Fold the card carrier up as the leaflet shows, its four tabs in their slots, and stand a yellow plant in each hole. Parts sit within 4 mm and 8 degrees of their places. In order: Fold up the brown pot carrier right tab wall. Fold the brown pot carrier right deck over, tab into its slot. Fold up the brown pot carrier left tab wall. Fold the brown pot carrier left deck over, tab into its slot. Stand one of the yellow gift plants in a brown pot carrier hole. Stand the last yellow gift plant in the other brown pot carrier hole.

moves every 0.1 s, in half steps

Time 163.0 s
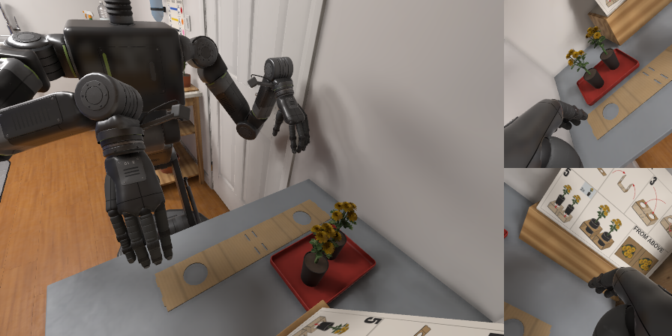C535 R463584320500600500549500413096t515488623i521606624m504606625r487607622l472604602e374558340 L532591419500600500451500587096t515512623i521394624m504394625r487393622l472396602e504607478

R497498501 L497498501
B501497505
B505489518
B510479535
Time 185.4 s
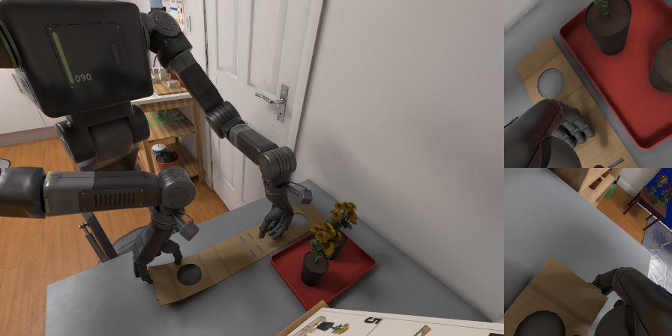C535 R456634331518598506419518444043t515519624i523578626m506575625r490540566l479539559e398561316 L520632358458584466428447455037t515479624i521427626m504427625r488427622l472425609e482581431

R518506513477502532500t500499500
R521502517480502531500e578490564
R523496518480502531500i500497500e579486573 Lm500488503
R526490516480500529500i500497500e567494577
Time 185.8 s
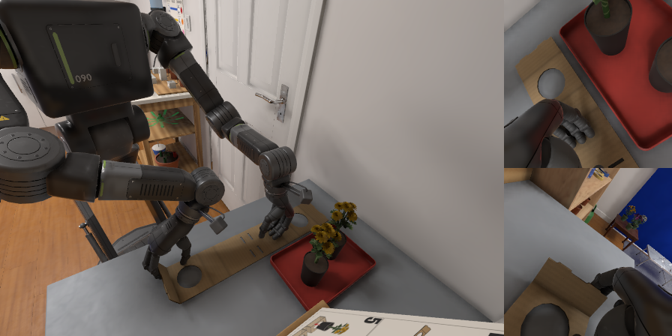C535 R460634333497600492417493445041t515520624i524576625m506575625r490540566l479539559e413559328 L520632358458584466428446455037t515479624i521428626m504428625r488427622l472425609e482582431

R522488515484500526500i499497500e553504574 Lm500488503
R518486513489500517500t500498500i499497500e537504555
R518480515i499496500 Li499497500
R520480516504500495500m500497499
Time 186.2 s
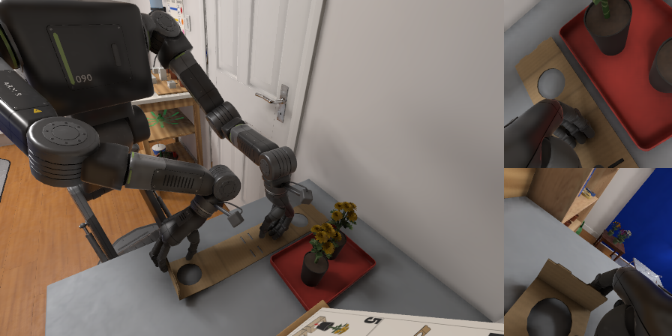C535 R463631335487598485418481446046t515518624i524579626m507579626r490540566l479539559e421559339 L520632358458584466428447455036t515479624i521428626m504428625r488427622l472425609e482582431

R521482517511498483500i499493499m500495499
R522490515516498474500t500501500
R522496515520498471500i499491499m500493499e477486459
R515506512522498470500m499494499 Li501498500
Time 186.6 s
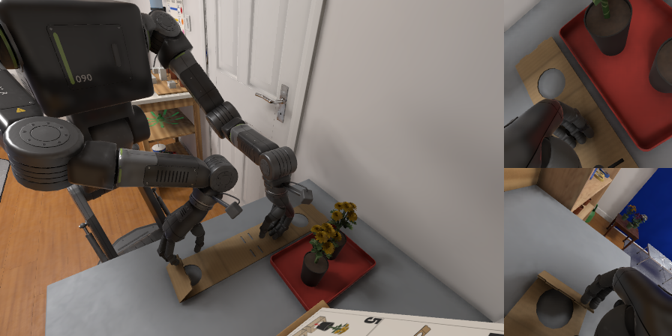C535 R467629338504600496417501444040t515519624i523573625m507575625r490540566l479539559e419557333 L520632358458584466428446455037t515479624i520427625m504428625r488427622l472425609e482582431

R508512507522498470500i500496500
R503516503520498471500i500498500
R500516500516498474500i501500500m500499500 Lm500487503
R498514499512498481500i501504500
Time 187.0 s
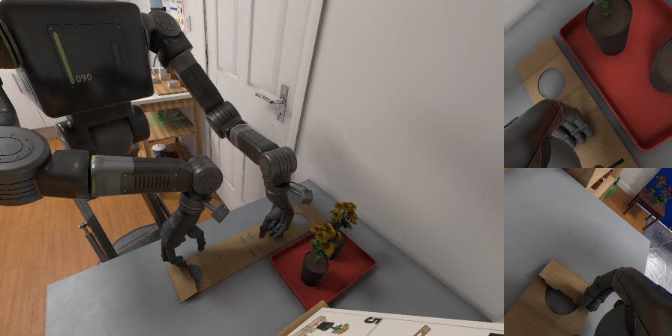C535 R469632340522597508420523444038t515519624i524570625m506572625r490540566l479539559e411558325 L520632358458584466428447455037t515479624i521427625m504428625r488427622l472425609e482581431

R498510499m500501500
R500506500i500504500
R500506500502500501500i500504501m501502501
Ri500505501m501502501
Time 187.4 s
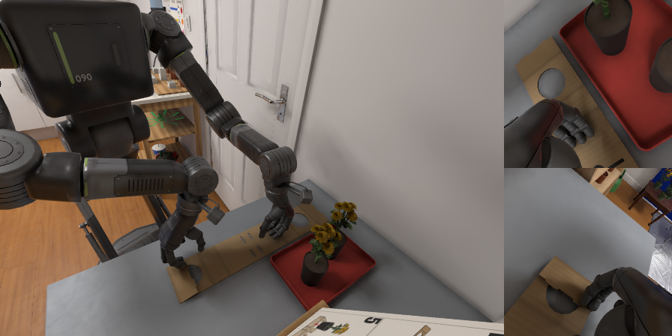C535 R469632340524596510421526445039t515519624i524572625m506573624r490540566l479539559e409558323 L520632358458584466428446455037t515479624i521427625m504428625r488427622l472425609e482581431

Rm501503501 Lm499487503
Ri500505501m501503501
Ri500506501m500503502
Rm500504502
Ri500507501
Rm501505502 Li500499501
R498506499t500497500i500509501m501507502 Lm499486503
R498494499t500492500i500516500m501514501
R496480499i500517500m500516501
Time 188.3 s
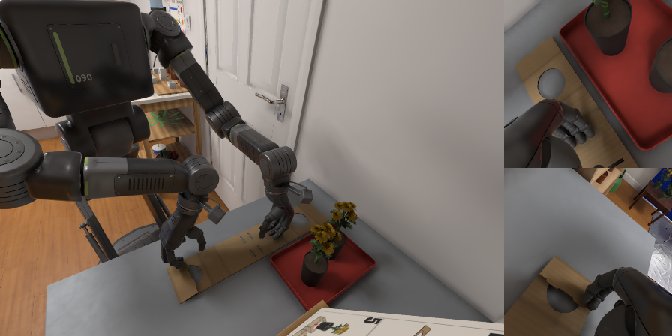C535 R469632340524596510421526445048t515516624i523580626m507577625r490540566l479539559e409558323 L520632358458584466428446455036t515479624i521428626m504428625r488427622l472425609e482581431

R490468494i501510499m500514500
R483460489i500497500
R474464484502500494500i500493500m500503500
R468470477506500490500m500496500 Lm500486502
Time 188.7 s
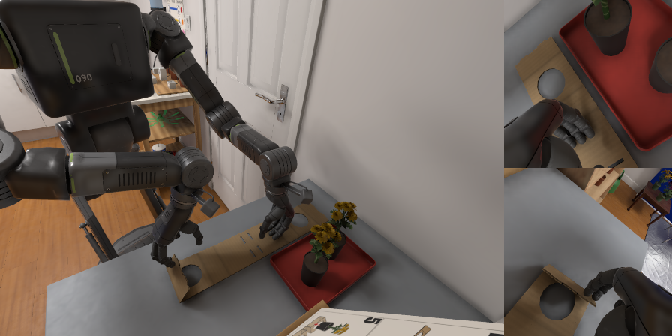C535 R466625338525596511421527445063t515511624i524586625m507591625r490540566l479539559e406555318 L520632358458584466428446455036t515479624i521428626m504428625r488427622l472425609e482581431

R458480471513500483500i500496500m500493500
R453492467517498479500i500499500m500493500
R460512470519498473500 Li500498500
R474526477520498469500
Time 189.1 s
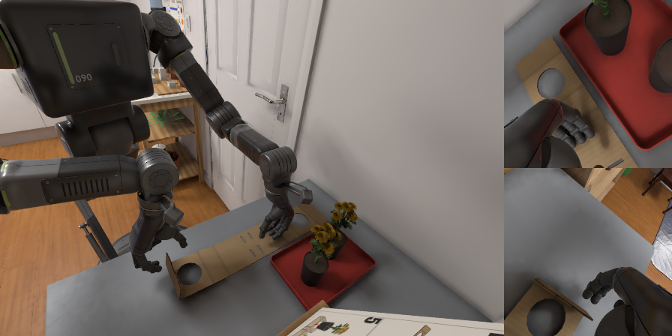C535 R458623332539590520427543448058t515511624i523583625m507584626r490540566l479539559e389554308 L520632358458584466428446455037t515479624i521428626m504427625r488427622l472425609e482581431

R489536489521498467500
R501536498521498467500 Lm501487503
R514528509516498476500
R522512515509500486500
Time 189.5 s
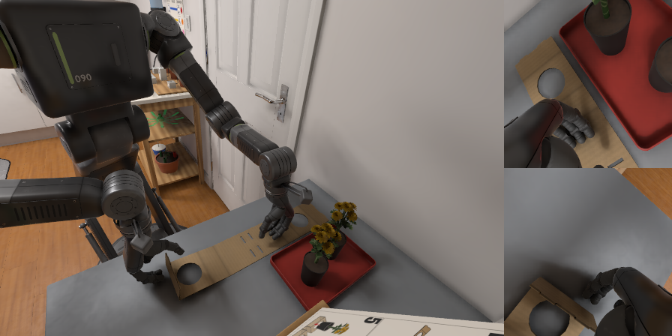C535 R458630332556576532438564454058t515511624i523583625m507583626r490540566l479539559e376559305 L520632358458584466428447455037t515479624i521427626m504427625r488427622l472425609e482581431

R527502519505500493500
R527496519
R518482513504500495500
R510462506505498491500 Li501498500m500488504
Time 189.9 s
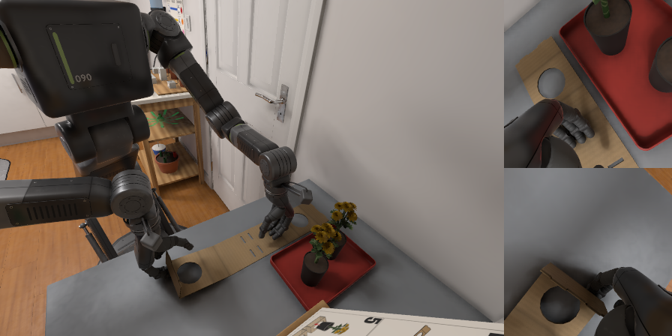C535 R464629335559573535441568456058t515511624i523583625m507583626r490540566l479539559e379560306 L520632358458584466428447455037t515479624i521428625m504427625r488427622l472425609e482581431

R510440506507498488500
R522424515509498486500
R537420525509500488500
R551426535505500491500 Li500499500
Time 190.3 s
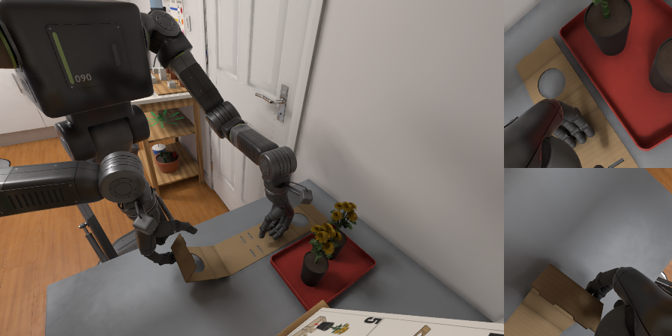C535 R468615338564566539447575460058t515511624i523584625m507583626r490540566l479539559e378556304 L520632358458584466428447455037t515479624i522427625m504427626r488427622l472425609e482581431

R566438547
R576454553i500499500 Li499499500
R585472558 Lm499487503
R585490556
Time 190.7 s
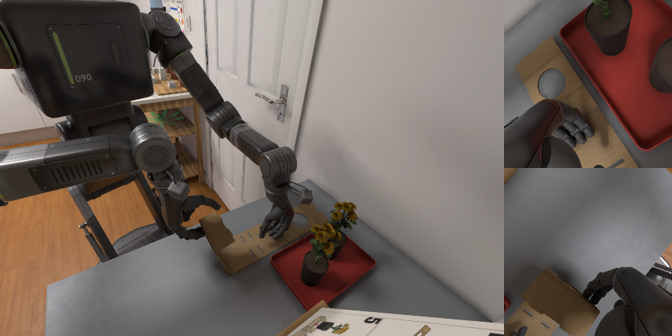C535 R482606347565565540449576460058t515511624i523583625m507583626r490540566l479539559e393554309 L520632358458584466428447455037t515479624i521427625m504428626r488427622l472425609e482581431

R580508554i500499500m499499499
R569522548
R557530541
R544532532 Li500499500m500487502
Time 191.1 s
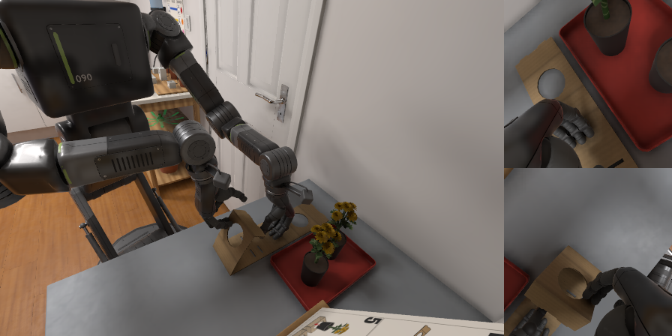C535 R496609357565565540449576460057t515511624i523583625m506583625r490540566l479539559e407555320 L520632358458584466428447455037t515479624i521427625m504428626r488427622l472425609e482581431

R523522518 Li501500500
R503504503m500500501 Lm500486502
R470478482i500501500 Lt500503501i500499501
R442458461 Lt500504501m500485503
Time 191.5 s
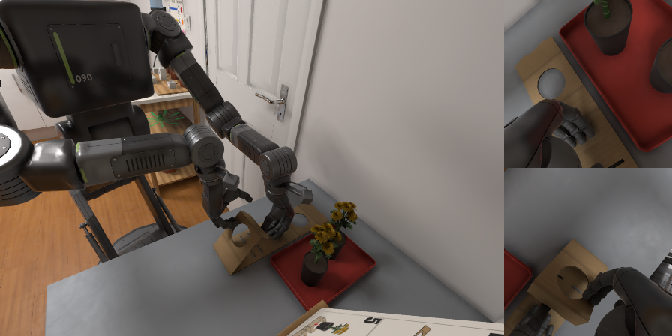C535 R498611358565565540449576460057t515511624i523582625m506582625r490540566l479539559e408556321 L520632358458584466428446455035t515478624i521428625m504428625r488427622l472425609e482582431

R420456446 Lt500502500
R415470444 Lt501500500
R415488444 Lt500499500i500498500
R419502449
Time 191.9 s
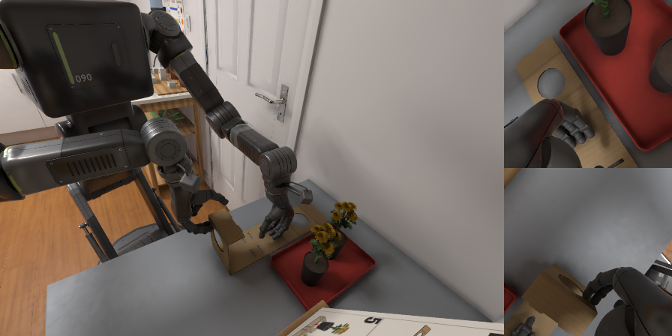C535 R482604347566564539449576460057t515511624i523583625m506583626r490540566l479539559e393553309 L520632358458584466428446455037t515479624i521428626m504428625r488427622l472425609e482581431

R429506479 Lm500486503
R440502516 Li500498500
R441496552
R440492567
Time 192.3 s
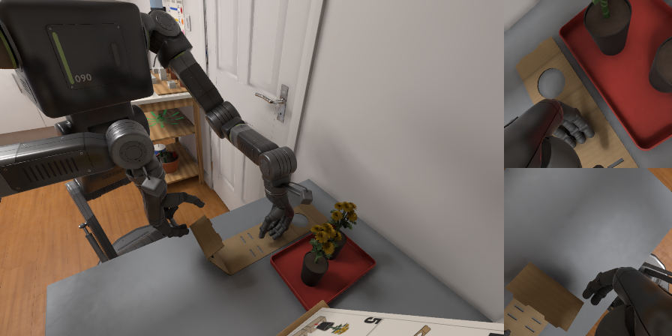C535 R470605346566564540449576460057t515511624i523583625m506583626r490540566l479539559e382554305 L520632358458584466428447455037t515479625i521427625m504427625r488427622l472425609e482581431

R457494552
Lm500486504
R499500504
hold
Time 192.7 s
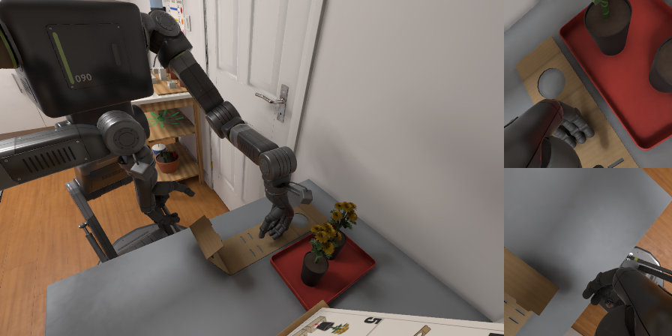C535 R463604355566564539449576460057t515511624i523583625m506583626r490540566l479539559e381555305 L520632358458584466428447455037t515479625i521427625m504427625r488427622l472425609e482581431

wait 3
R502498501 Li500500501
hold
hold
Lm500486503
R502500501 Li500499500
hold
Re503480493
